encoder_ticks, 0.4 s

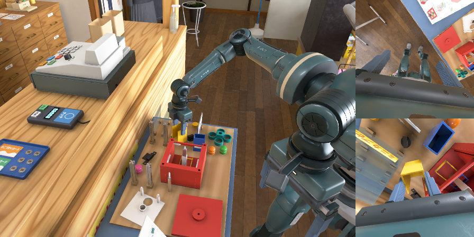R joints 29 94 -58 96 -90 60 -9, 319 -546 118, 0 0 -100, -21 98 0, 43. L joints 112 30 -82 99 -68 105 -106, 406 94 448, 0 0 -100, 0 -100 0, 110. Torso joints 489. Base. Camera 717 275 876, -34 -72 -61, -91 42 1
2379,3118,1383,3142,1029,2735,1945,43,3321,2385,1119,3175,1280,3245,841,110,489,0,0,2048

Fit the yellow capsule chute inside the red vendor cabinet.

2431,3217,1477,3221,1101,2869,2057,33,3321,2384,1119,3174,1280,3245,841,110,489,0,0,2048
